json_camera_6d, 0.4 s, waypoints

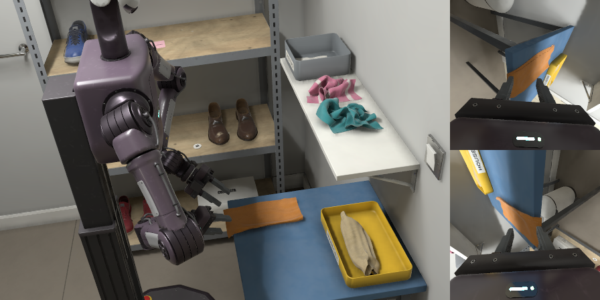R -7 240 1690, 76 13 63, -50 75 44, 48. L -9 161 1801, 82 57 7, 54 -73 -42, 48. Base. Camera 1207, -9 -82 -57
{"right": {"position": [-0.007, 0.240, 1.690], "rotation": [0.415, 0.649, -0.638, -0.496, 0.749, 0.439], "gripper": 0.048}, "left": {"position": [-0.009, 0.161, 1.801], "rotation": [0.189, -0.377, 0.907, 0.541, -0.731, -0.417], "gripper": 0.048}, "base": [0.000, 0.000, 0.000]}

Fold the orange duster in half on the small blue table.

{"right": {"position": [-0.013, 0.263, 1.705], "rotation": [0.443, 0.581, -0.683, -0.265, 0.813, 0.519], "gripper": 0.051}, "left": {"position": [-0.030, 0.195, 1.810], "rotation": [0.208, -0.470, 0.858, 0.264, -0.818, -0.512], "gripper": 0.052}, "base": [0.000, 0.000, 0.000]}
